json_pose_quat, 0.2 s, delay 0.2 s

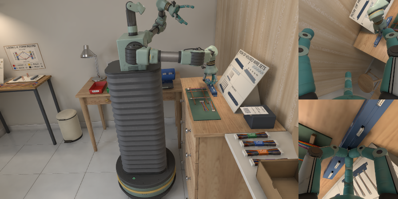R 559 5 979, 6 0 -100, 100 0 6, 3, tips 0 -10 133, 7 6 133, -7 6 133. L 408 247 1429, 77 -40 -49, -56 -79 -25, 142, tips 0 82 147, 71 -41 147, -71 -41 147. Base. Camera 228 -1411 1588, -9 89 -45, 99 5 -9
{"right": {"position": [0.559, 0.005, 0.979], "rotation": [0.023, 0.706, 0.708, 0.022], "gripper": 0.003, "thumb": [0.000, -0.010, 0.133], "index": [0.007, 0.006, 0.133], "middle": [-0.007, 0.006, 0.133]}, "left": {"position": [0.408, 0.247, 1.429], "rotation": [0.046, 0.801, -0.324, 0.502], "gripper": 0.142, "thumb": [0.000, 0.082, 0.147], "index": [0.071, -0.041, 0.147], "middle": [-0.071, -0.041, 0.147]}, "base": [0.000, 0.000, 0.000]}

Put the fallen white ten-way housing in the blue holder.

{"right": {"position": [0.559, 0.005, 0.974], "rotation": [0.024, 0.707, 0.707, 0.021], "gripper": 0.000, "thumb": [0.000, -0.005, 0.130], "index": [0.003, 0.002, 0.130], "middle": [-0.002, 0.001, 0.129]}}
